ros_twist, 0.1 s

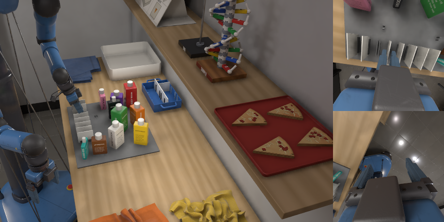R 439 -299 152, 0 0 -100, 0 -100 0, 94. L 178 225 97, 21 21 -95, 71 -70 0, 14. Base. Camera 1169 -848 1133, -33 73 -59, 90 44 4

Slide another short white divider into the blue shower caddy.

right_twist: {linear: {x: 0.000, y: 0.000, z: 0.000}, angular: {x: 0.00, y: 0.00, z: 0.00}}
right_gripper: {position: 0.094}
left_twist: {linear: {x: -0.001, y: -0.002, z: -0.039}, angular: {x: 0.00, y: 0.00, z: 0.00}}
left_gripper: {position: 0.014}
cmd_vel: {linear: {x: 0.000, y: 0.000}, angular: {z: 0.00}}
